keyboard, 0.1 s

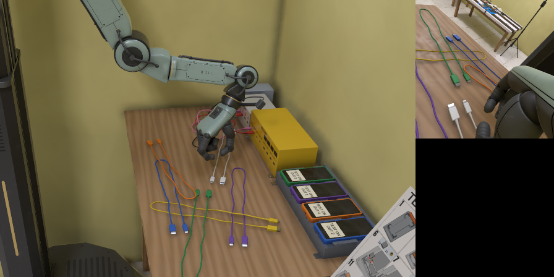R 68 773 1255, 11 99 -7, -87 7 -50, 8, tips 22 37 128, 23 76 131, 8 52 89, -13 48 80. Base. Camera 830, 2 49 87, 100 -5 0

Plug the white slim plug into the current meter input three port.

> a2 f7 s2 e1 j1
